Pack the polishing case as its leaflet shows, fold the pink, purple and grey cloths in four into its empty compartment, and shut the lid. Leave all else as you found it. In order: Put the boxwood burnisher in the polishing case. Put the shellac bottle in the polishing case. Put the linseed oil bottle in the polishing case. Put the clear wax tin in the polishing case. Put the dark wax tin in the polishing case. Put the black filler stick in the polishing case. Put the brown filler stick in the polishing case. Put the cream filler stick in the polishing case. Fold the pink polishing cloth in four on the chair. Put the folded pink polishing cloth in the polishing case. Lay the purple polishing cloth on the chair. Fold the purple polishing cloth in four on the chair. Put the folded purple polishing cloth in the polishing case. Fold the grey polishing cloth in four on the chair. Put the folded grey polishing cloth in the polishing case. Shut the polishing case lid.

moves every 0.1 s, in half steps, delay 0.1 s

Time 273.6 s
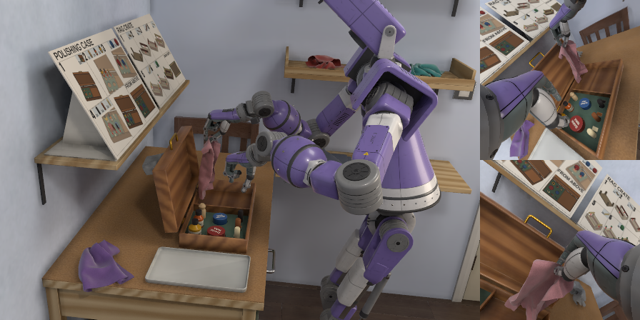C523 R478645625458591504410458510000t515540623i516555624m507545563r490543556e575649658 L504655561488598513567518428024t515481624i515426625m506457574r490460566e568612476

hold
hold
hold
hold
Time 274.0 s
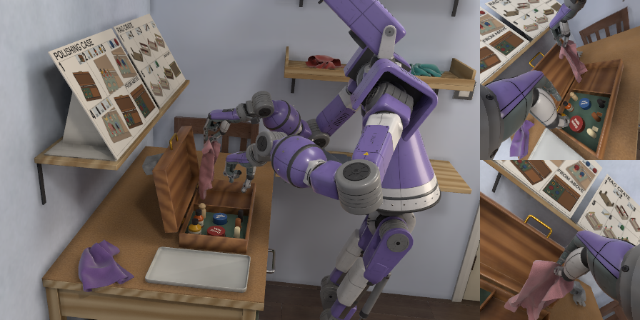C523 R478645625458591504410458510000t515540623i516555624m507545563r490543556e575649658 L504655561488598513567518428024t515481624i515426625m506457574r490460566e568612476

hold
hold
hold
hold
